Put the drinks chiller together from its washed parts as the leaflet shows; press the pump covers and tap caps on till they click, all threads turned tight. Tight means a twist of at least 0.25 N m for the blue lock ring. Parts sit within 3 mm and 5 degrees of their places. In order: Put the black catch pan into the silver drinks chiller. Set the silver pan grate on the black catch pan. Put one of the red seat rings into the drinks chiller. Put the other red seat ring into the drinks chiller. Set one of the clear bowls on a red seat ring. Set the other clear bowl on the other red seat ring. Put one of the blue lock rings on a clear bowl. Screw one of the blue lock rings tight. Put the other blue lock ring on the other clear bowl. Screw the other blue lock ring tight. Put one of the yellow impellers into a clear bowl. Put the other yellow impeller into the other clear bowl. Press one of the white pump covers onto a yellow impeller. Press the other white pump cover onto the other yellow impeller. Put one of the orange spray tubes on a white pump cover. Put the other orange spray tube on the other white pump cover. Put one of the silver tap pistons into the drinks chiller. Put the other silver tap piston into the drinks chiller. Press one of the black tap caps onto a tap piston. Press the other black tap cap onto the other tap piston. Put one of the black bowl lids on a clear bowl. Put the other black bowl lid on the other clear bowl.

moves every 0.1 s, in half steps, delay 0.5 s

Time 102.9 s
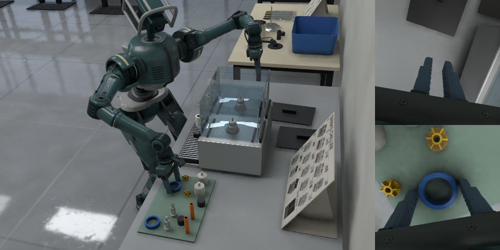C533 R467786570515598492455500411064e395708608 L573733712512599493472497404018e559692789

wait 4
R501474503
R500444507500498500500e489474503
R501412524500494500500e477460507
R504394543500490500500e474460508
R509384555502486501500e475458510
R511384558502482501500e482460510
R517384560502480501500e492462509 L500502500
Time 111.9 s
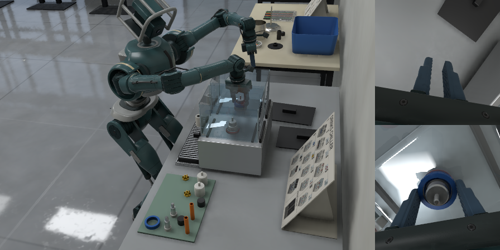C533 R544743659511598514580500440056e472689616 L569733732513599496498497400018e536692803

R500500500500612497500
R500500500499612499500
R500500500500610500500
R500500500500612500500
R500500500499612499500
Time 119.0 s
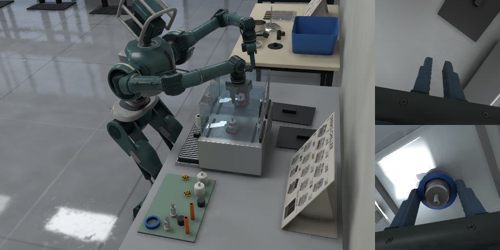C533 R544744659510598514581500441057e472690615 L569733732513599496498497400018e536692803

R500500500500610500500
R500500500500608500500
R500500500499608499500
R500500500499610499500
R500500500500610497500e517488544
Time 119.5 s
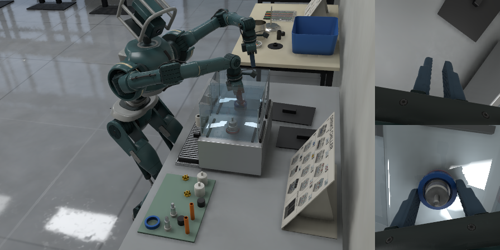C533 R544744659517599499496500400057e472681619 L569733732513599496498497400018e536692803

R500500500500608497500
R500500500500608497500
R500500500500608497500
R500500500500608497500
R500500500500602497500
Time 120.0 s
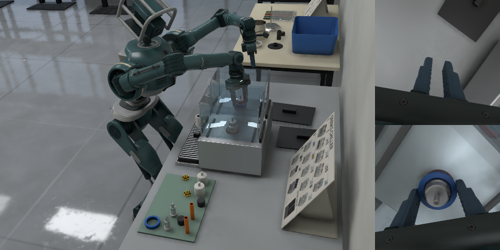C533 R544744659508598485414500449057e476676630 L569733732513599496498497400018e536692803

R500500500499564499500
R500498500499524499500
hold
hold
R501498499499500499510
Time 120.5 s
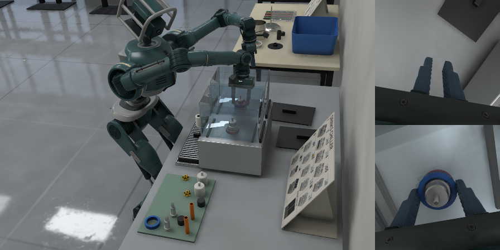C533 R544744659491598485411499545057e480677639 L569733732513599496498497400018e536692803

R501498499499500499509
hold
hold
R500502500500476500500
R500500500500434500500
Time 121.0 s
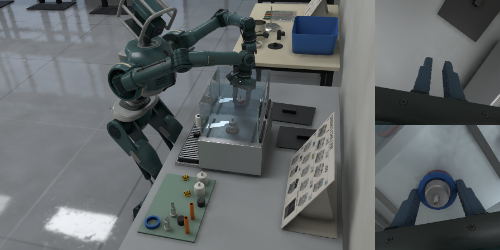C533 R544744659488598488427499568057e481678640 L569733732513599496498497400018e536692803

R500500500500404500500
R500500500500392500500
R500500500499392501500
R501500501499392501500
R501500501501392501500e481498465
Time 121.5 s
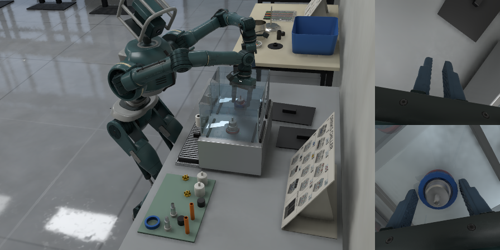C533 R544744659490599486419500558066e481677640 L569733732513599496498497400018e536692803

R500500500501392501500
R500500500500392500500
R500500503500392500500
R501500501499392501500
R500502500499390501500
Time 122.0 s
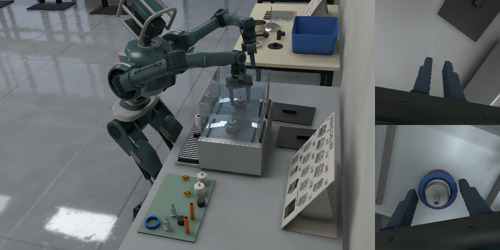C533 R544744659506598483406500466066e477676633 L569733732513599496498496400018e536692803

R500502500501392501500
R499502501501392501500
R499500501499392501500
R500500500499390501500
R499500499500392500500
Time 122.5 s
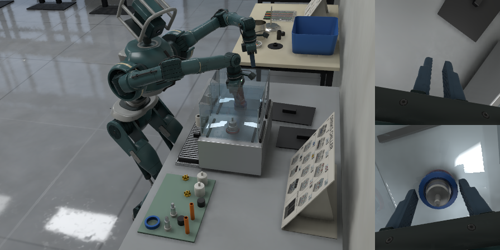C533 R545744659517598496477500403066e473679622 L569733732513599496498496400018e536692803

R499502499501390501500
R500502500499390501500e518522513
R500500503499392501500
R499500501500390500500
R499500499500390500500
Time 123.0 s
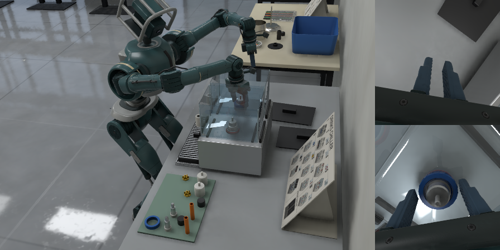C533 R544744659512599512569500427066e472688615 L569733732513599496498496400018e536692803

R501500499499392501500
R500500500499392501500
R500500500499392501500
R500500500500392500500
R500500500501390501500
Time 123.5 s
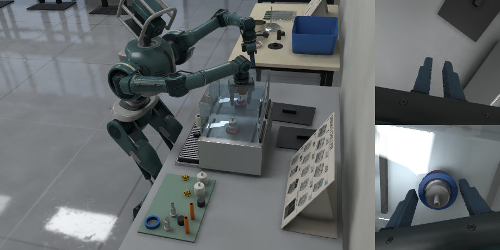C533 R544744659497598517598500518066e476694619 L569733732513599496498497400018e536692803

R500500500499392501500
R501500499499416501487
R500500500500456500500
hold
R500500500
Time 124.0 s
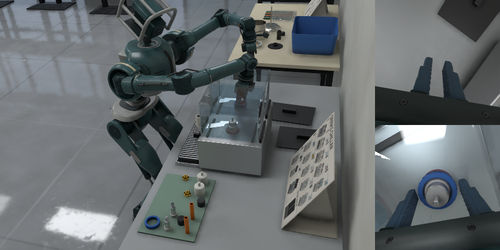C533 R544744659484599507539500592066e482697627 L569733732513599496498497400018e536692803

hold
hold
R500500500500544500500
R500500500500588500500e491498484
R500500500500608500500
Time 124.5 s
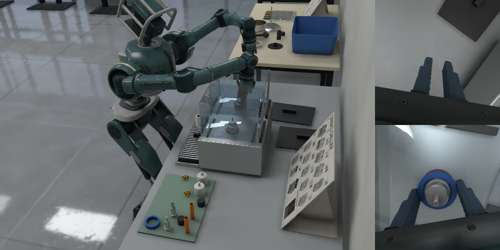C533 R544744659483599498491500600057e484697631 L569733732513599496498497400018e536692803

R500502500499610499500
R499502501500608497500
R499502501501610499500
R499502501501608499500e474484464
R500502500500608500500
R500500500500608500500
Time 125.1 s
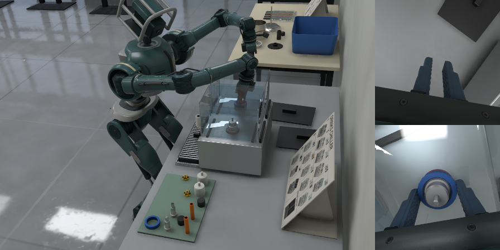C533 R544744659485598509549500587057e483697628 L569733732513599496498496400018e536692803

R500500500501608499500
R500500500501608499500
R500500500500610497500
R501500501499610499500
R500500500499608499500
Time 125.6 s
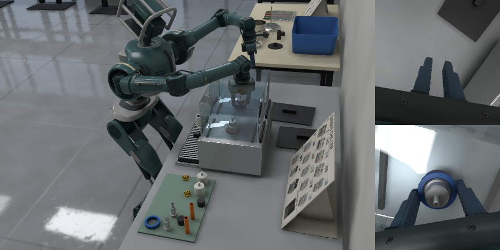C533 R544744659499599517600500507057e477694619 L569733732513599496498496400018e536692803

R500500500499608499500e495460515
R500500500500608500500
R500500500500610500500
R500500500499608499500
R500500500499610499500
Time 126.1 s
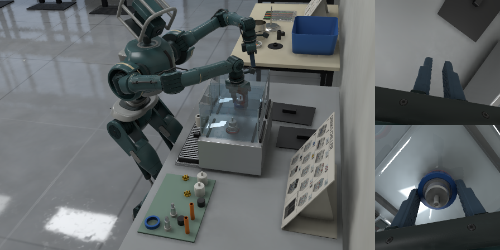C533 R544745659514599510560500420057e472689615 L569733732513599496498497400018e536692803

R500500500499610499500
R500500500500608500500
R500498500500608500500e516484546
R500498500499608499500
R500498500499608499500
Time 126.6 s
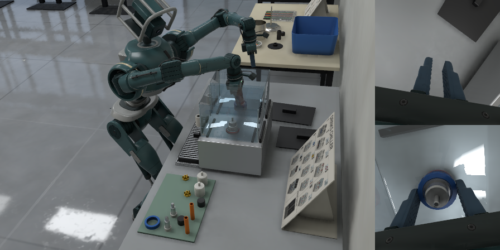C533 R544745659516599494466500406057e472680621 L569733732513599496498497400018e536692803

R500498500499610499500
R500498500500610497500
R500498500500608497500
R500498500499600499500
R500498500499564499500
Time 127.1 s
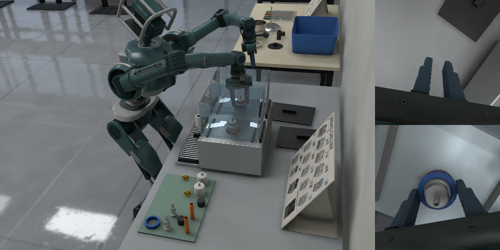C533 R544745659504599483403499476057e477676632 L569733732513599496498497400018e536692803

R500498500499524499500
hold
hold
hold
hold
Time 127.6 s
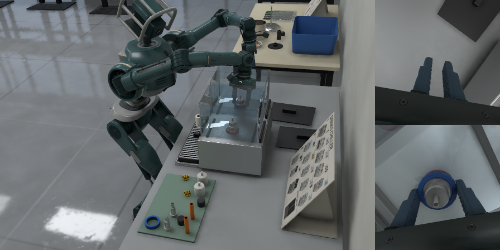C533 R544745659488598487424499565057e481678640 L569733732513599496498497400018e536692803

hold
hold
R500496500
hold
hold
R500496500499500499510
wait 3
R501502499500478500500
R500502500500436500500
R500500500500402500500
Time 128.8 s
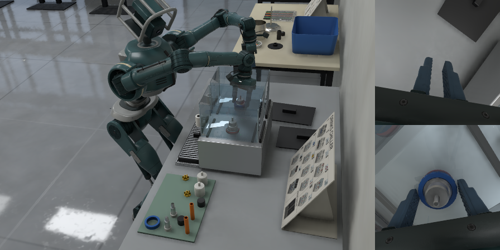C533 R544744659488598487427500568066e481678640 L569733732513599496498497400018e536692803

R500498500500392500500
R501500501501392501500
R501500501500392503500
R500500500499392501500e481496465
R500500500500392500500
